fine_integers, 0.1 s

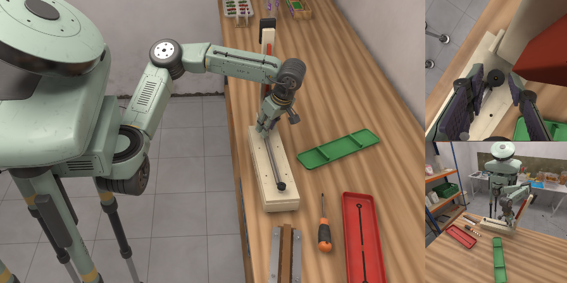R 645 253 96, -16 23 -96, 83 56 0, 34. Base. Camera 438 -662 889, 2 73 -68, 100 -4 -1
64488,25306,9619,-13467,-25535,-1940,3441,0,0,0

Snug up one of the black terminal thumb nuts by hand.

64554,25254,9583,-13584,-25544,-2005,1333,-3,3,3
